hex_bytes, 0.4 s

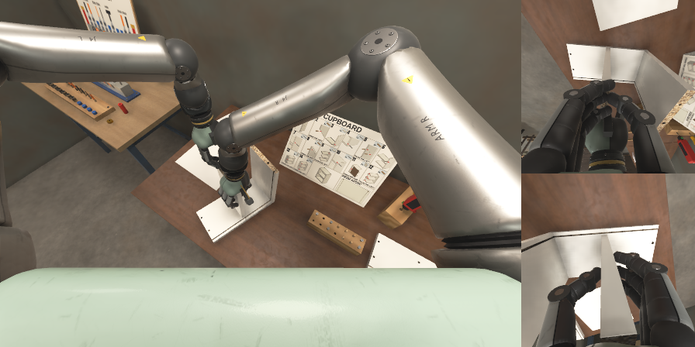R -84 612 292, -7 100 -2, -80 -6 -60, 14, tips 0 -16 143, 23 16 147, 0 15 147, -23 15 146. L -136 505 370, 12 98 -17, 81 0 59, 0, tips 0 7 146, 23 1 145, 0 -7 148, -23 1 145. Base. Head 0 57. Camera 773, 0 84 54, 100 0 0

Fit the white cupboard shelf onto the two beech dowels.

8068067F9800800800AE08007388128008C07FC8008AB8098008A88047F78007967F6815800D40800A3A87980079782A80078F83980079C834800800800800800
